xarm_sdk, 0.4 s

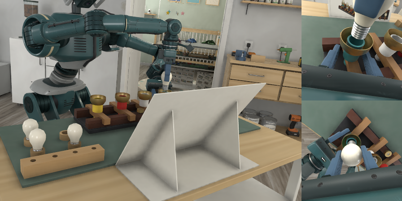R 535 54 178, 1 0 -100, 58 -81 1, 43. L 531 58 75, 71 -60 -38, -65 -76 0, 56. Base. Camera 1149 -979 444, -53 80 -30, 81 57 10
right.set_servo_cartesian([534.7, 53.5, 177.9, 179.5, -0.2, 35.8])
right.set_gripper_position(334)
left.set_servo_cartesian([531.1, 57.6, 75.0, -179.9, -67.6, -40.4])
left.set_gripper_position(430)
base.move(0.0, 0.0, 0.0)

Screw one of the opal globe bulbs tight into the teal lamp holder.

right.set_servo_cartesian([535.0, 53.0, 159.6, 179.8, 0.2, 35.8])
right.set_gripper_position(256)
left.set_servo_cartesian([532.1, 57.1, 75.2, -179.5, -67.5, -40.8])
base.move(0.2, 0.1, 0.0)
